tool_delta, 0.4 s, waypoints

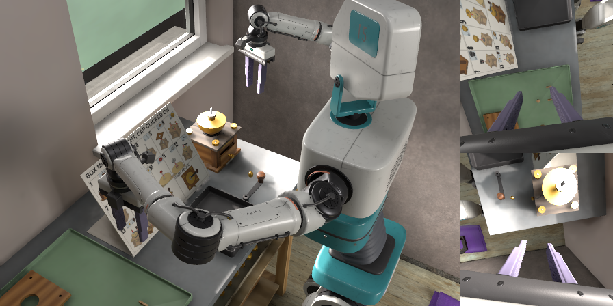R 90 957 1484, 0 100 0, -65 0 76, 48. L -249 987 849, 0 100 0, 85 0 -53, 64. Base. Camera 1215, 0 65 76, 100 0 0

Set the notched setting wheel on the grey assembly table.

R502499500500500500500 L497502500500500500500 B487499598
